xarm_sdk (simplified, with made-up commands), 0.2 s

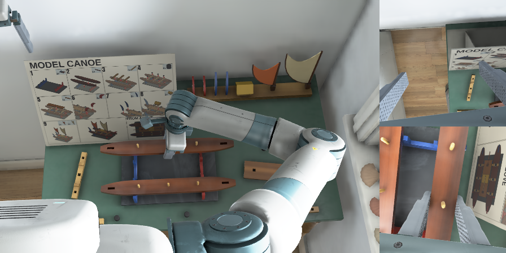R 489 -171 94, 2 18 -98, 100 -10 0, 42. L 711 217 359, 0 0 -100, 0 -100 0, 128. Base. Camera -23 -158 1362, 41 -6 -91, -15 -99 0
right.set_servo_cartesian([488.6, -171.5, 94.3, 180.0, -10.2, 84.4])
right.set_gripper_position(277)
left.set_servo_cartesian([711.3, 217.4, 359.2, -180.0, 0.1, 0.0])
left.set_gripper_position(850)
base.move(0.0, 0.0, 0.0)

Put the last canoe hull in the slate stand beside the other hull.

right.set_servo_cartesian([488.6, -171.5, 77.4, 180.1, -10.3, 84.9])
right.set_gripper_position(209)
left.set_servo_cartesian([711.4, 217.4, 359.1, -179.9, 0.1, 0.0])
